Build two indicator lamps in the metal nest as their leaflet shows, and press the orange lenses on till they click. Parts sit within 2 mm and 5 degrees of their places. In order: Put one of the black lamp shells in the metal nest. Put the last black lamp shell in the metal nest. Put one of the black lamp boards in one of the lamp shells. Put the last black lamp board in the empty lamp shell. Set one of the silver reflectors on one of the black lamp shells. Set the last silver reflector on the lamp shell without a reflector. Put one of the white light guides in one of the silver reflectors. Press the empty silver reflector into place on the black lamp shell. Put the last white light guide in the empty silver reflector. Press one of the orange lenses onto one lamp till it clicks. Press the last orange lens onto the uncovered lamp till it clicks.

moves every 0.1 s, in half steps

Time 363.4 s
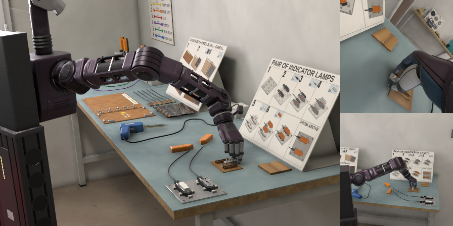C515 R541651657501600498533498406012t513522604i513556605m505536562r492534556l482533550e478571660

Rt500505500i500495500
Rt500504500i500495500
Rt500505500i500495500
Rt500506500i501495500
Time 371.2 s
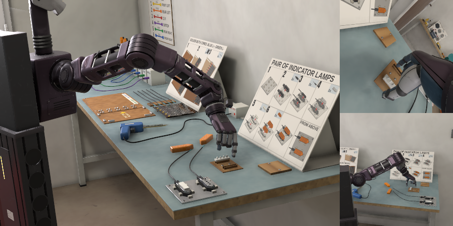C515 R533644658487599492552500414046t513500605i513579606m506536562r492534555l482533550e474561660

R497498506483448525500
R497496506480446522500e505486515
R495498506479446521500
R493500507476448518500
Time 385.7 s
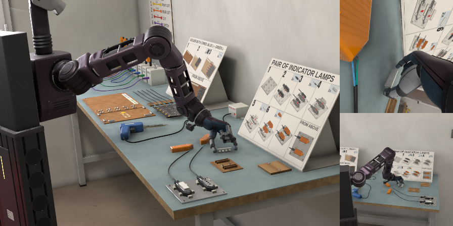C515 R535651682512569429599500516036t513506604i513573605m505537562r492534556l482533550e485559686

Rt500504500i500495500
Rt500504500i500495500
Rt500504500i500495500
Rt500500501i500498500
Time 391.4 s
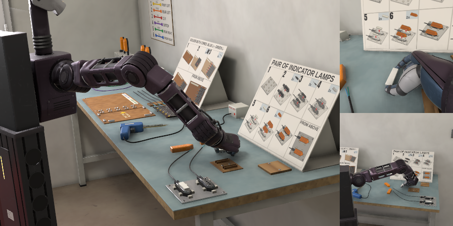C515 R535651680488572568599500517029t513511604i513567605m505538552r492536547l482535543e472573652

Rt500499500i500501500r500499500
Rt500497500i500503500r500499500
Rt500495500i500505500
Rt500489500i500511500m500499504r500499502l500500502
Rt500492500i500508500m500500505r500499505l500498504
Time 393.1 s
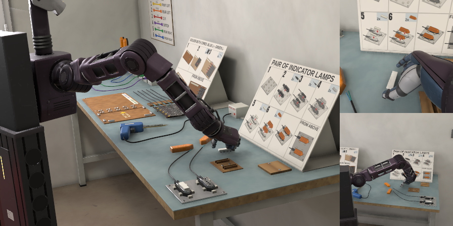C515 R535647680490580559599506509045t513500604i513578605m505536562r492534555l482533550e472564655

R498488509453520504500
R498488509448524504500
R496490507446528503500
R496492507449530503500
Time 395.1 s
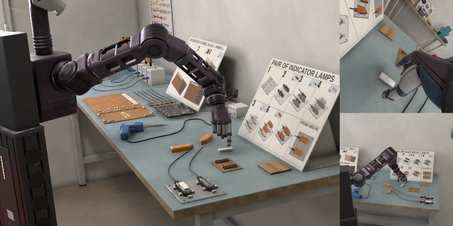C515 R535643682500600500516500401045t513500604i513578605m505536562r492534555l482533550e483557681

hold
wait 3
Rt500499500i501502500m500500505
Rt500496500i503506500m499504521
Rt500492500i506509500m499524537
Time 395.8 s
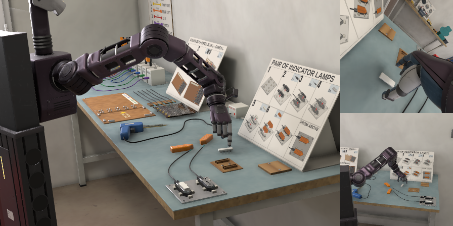C515 R535643682500600500516500401050t513497604i515583605m504537577r492534555l482533550e483557681

Rt500491499i506508499m500544536
Ri503504499m501548520
Ri502502500m501529505
Rm501514500
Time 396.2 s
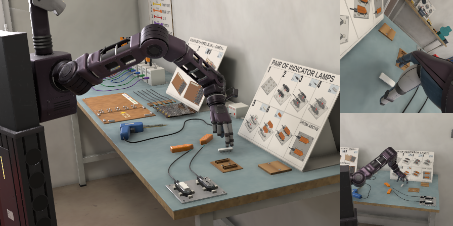C515 R535643682500600500516500401081t513490603i520590604m505586605r492534555l482533550e483557681

Rm500505500
R497500500t500506501i500494501m500492500
R496502499497500500500t500511501i500488501m500489500
R496506496t500515501m500489500
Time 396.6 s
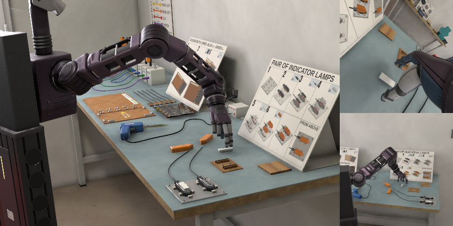C515 R535643682500600500516500401073t513495604i520581607m505581605r492534555l482533550e483557681

R497506497t500512500i500494499m500488500e503502505
R499506499t499512500i500494499m500488500
R499506501t499513500i500491500m500488500
R499506501t500512500i500490500m500488500
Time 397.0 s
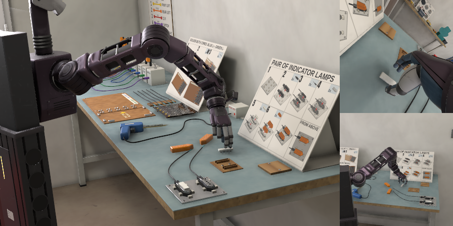C515 R535645681500600499516499401041t512513605i520569606m505565606r492534555l482533550e483558682

R497506500t500509500i500489500m500495500
R497506500t500503500i500494500m500495500
R497508500t500499500m500499500
R499508501t501504499i500497499m500496499
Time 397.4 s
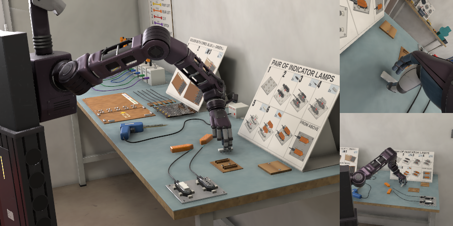C515 R535647681500600499516499401030t512518605i520561606m505559606r492534555l482533550e484559682

R499508501t500501500m500499500
R499508501t500505499i500496499m500497499
R497508500t500499500i500499500m500501500
R497508500t500499500
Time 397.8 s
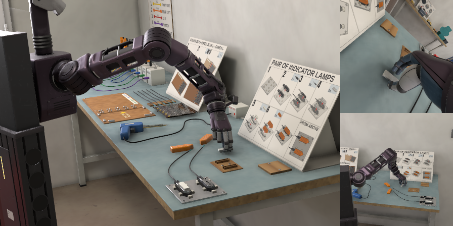C515 R535649681500600499516499401024t513521604i520558605m505558605r492534555l482533550e485560683

R497506500
R499504501
R499502501
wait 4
R497500500t500504500i500496500m500495500
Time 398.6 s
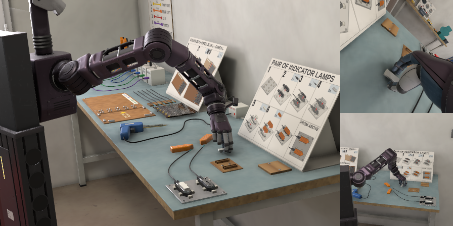C515 R535650681500600499516499401026t513520604i520558605m505559605r492534555l482533550e485561683

hold
Rt500504500i500496500m500495500
Rt500504500i500496500m500495500
Ri500496500m500495500
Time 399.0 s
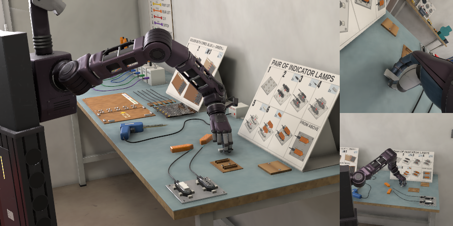C515 R535650681500600499516499401016t513525604i520553605m505553605r492534555l482533550e485561683

Rt500504500i500496500m500495500
Rt500499500i500496500m500499500
Rt500501500i500499500m500499500
R499500501t500508498i499498499m500497498r500500499
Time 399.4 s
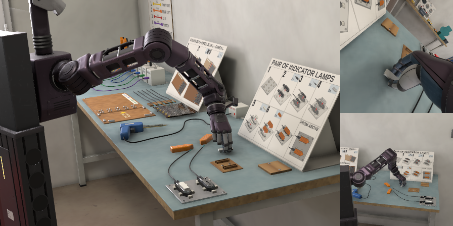C515 R535650681500600499516499401014t513524605i520550605m505550606r492534555l482533550e485561683

Rt501514496i499496498m500494497r500500498l501500498
Rt502516495i499494498m499493497r500500497
hold
Rm499492497r500500498l500500498
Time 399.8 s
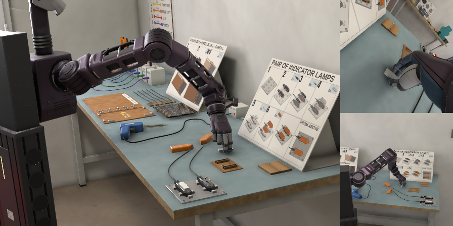C515 R535650681500600499516499401011t513527604i520550605m505550605r492534553l482533548e485561683

Ri499493498r500500498
Rr500500498l500500498
hold
Rt501515495r500500498l501501498
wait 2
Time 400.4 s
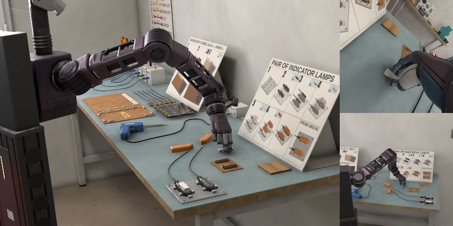C515 R535650681500600499516499401011t513527604i520550605m505549605r492534549l483534544e485561683

R497496500r500501498l500501499
R497490500
R500474497
R501456493500498500500
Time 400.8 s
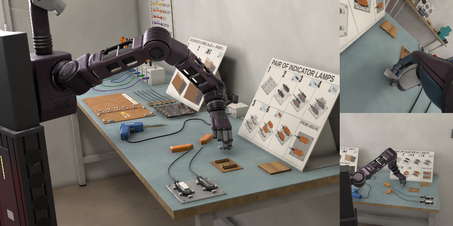C515 R535646681500600499517499401011t513527604i520550605m505549605r492535548l482535543e484560682

R509440475500486494500r499501499l499500499
R516430455497472489500e463456454
R520438432492460482500e456458444
R522450415487452478500e450466439
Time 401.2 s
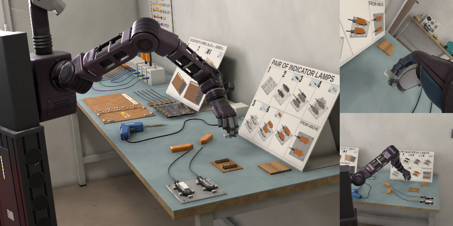C515 R540633669511599497539493408011t513527604i520550605m505549605r491535547l481535543e477551673

R517468403485448481500e451478440
R510482399481446486500e456486447
R502492408481444491500e461490454
R494498420483444498500
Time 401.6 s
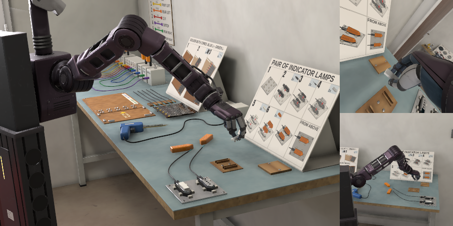C515 R542630650521597492567480429011t513527604i520550605m505549605r491535547l481535543e467547661

R486498426482444502500
R479498430482444505500
R469498430484444509500
R459500426487444512500
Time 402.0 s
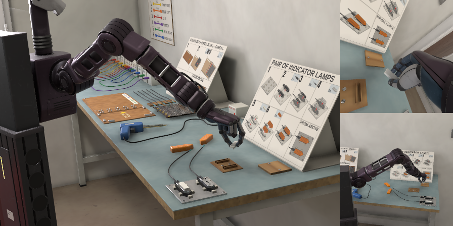C515 R538630634521597489592477467011t513527604i520550605m505549605r491535547l481535543e457548650

R446504419491446516500
R434510417495448520500
R431516427501450523500
R436522443507454522500
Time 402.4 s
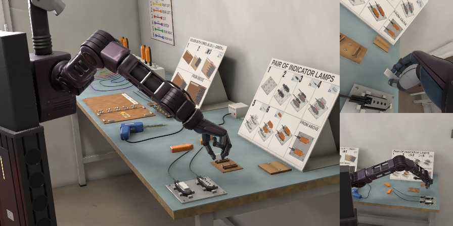C515 R523633615509599494599491511011t513527604i520550605m505549605r491535547l481535543e446554639

R448528459508462518500
R463530472508470515500t500514495r500501500
R477532487506478511500
R489530498503484505500
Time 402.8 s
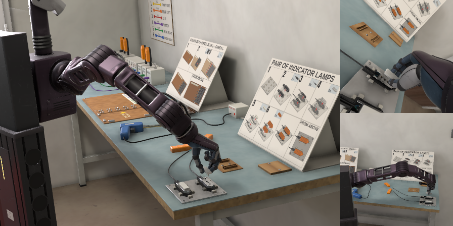C515 R515640609501600500595499531011t512527604i520550605m505549605r491536547l481535543e446564635

R496516502
hold
R500498503499500501500
hold
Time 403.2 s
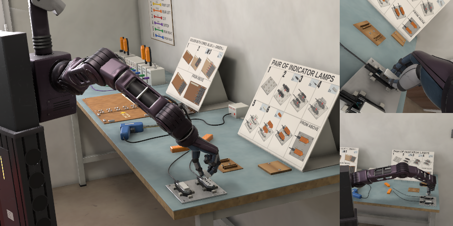C515 R515641609500600500594500533011t512527604i520550605m505549605r491536547l481535543e447566635

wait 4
R499500504
hold
R500498503
hold
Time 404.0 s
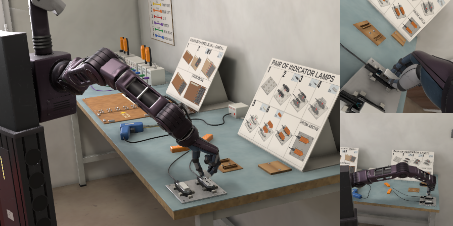C515 R515641609500600500594500533011t512527604i520550605m505549605r491536547l481535543e447566635

hold
R500502503501498499500
R500504503503494494500
R503508503501492493500
R500508503
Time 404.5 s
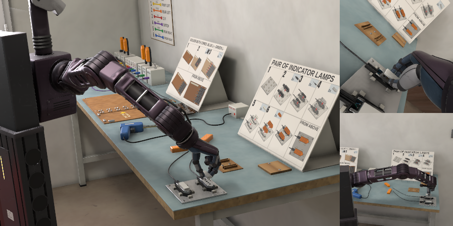C515 R515642609503600501593497537011t512527604i520550605m505549605r491536547l481535543e447569634

R500508503
R500508503
R500508503
R499506504
